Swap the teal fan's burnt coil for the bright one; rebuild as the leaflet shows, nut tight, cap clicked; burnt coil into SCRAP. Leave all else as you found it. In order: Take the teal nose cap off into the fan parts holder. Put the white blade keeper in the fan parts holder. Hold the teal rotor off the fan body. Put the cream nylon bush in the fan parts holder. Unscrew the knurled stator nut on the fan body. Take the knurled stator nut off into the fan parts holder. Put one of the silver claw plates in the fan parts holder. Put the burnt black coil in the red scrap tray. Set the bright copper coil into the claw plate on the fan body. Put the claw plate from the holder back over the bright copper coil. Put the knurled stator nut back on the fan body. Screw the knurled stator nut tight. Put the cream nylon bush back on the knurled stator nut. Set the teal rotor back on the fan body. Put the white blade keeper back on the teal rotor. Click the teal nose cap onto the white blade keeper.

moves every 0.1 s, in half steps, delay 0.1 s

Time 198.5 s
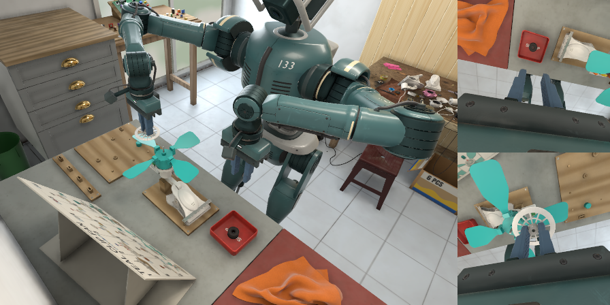C542 R454644428500600500431500572017e433586500 L518638380500600500426500568028e588577355

R553520466500488500500
R531520481498492499500
hold
R501502498
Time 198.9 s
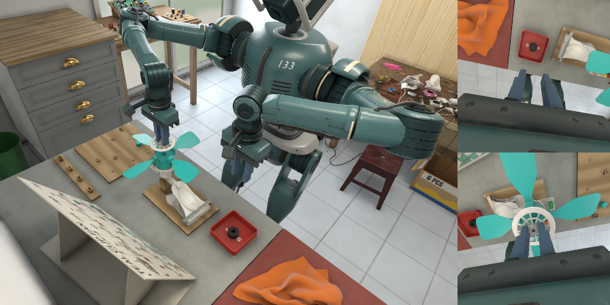C542 R461648423500600500427500568017e434587492 L518638380500600500426500568028e588577355

hold
R500500500
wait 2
L501500498
hold
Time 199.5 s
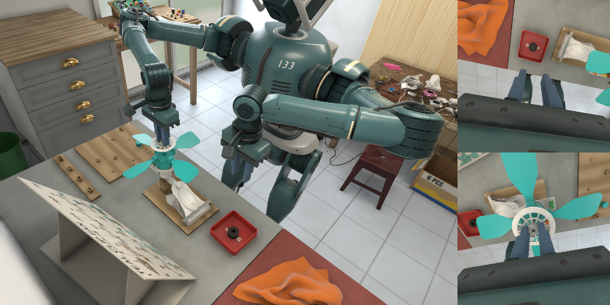C542 R461648423500600500427500568017e434587492 L518638380500600500426500568028e588577355

hold
hold
R500508500
R498516499
R498520499e500504497
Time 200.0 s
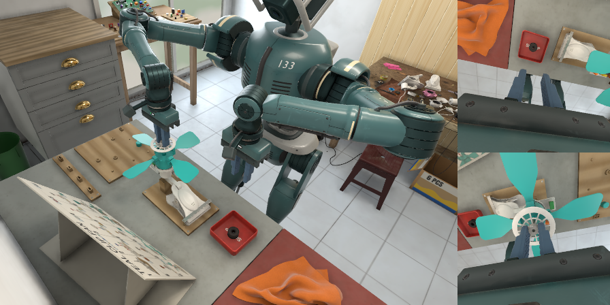C542 R461649423500600500427500568017e434588492 L519638380500600500426500568028e589577355

R500518500e501502496
R500512500
hold
hold
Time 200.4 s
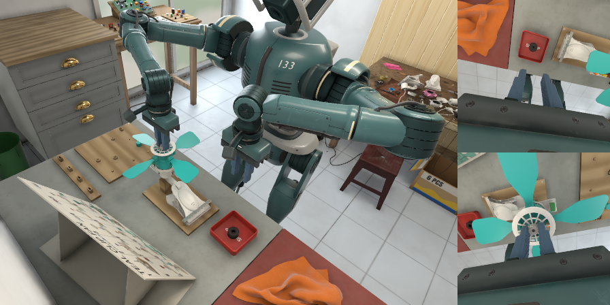C542 R461652423500600500427500568017e434588492 L518638380500600500426500568028e589577355

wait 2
R500502500
R500516500
R500530500
R500524500
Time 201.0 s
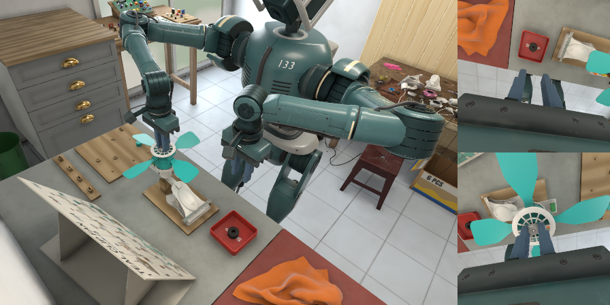C542 R461655423500600500427500568017e433590492 L518638380500600500426500568028e588577355

hold
R500502500
hold
R500502500500500500517
hold
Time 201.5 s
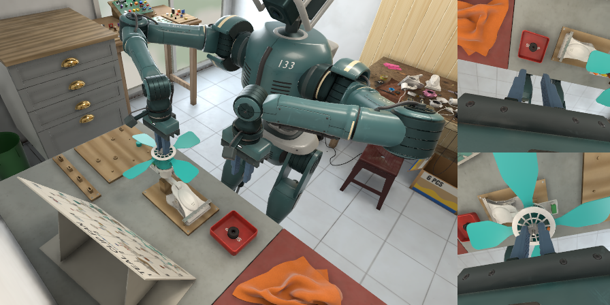C542 R461656423500600500427500568017e433591491 L519638380500600500426500568028e588577355

hold
hold
R499496502
R499472502
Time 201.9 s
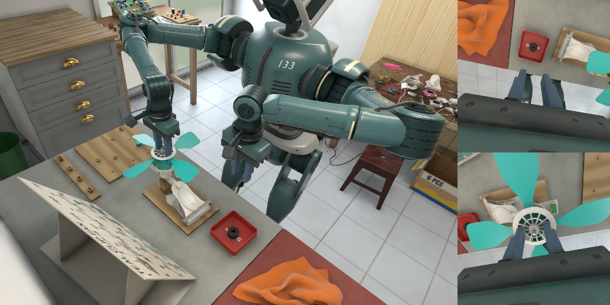C542 R461656423500600500427500568034e433590492 L519638380500600500426500568028e589577355

R497446503
R488440521
R473452543
R456472567e494490577
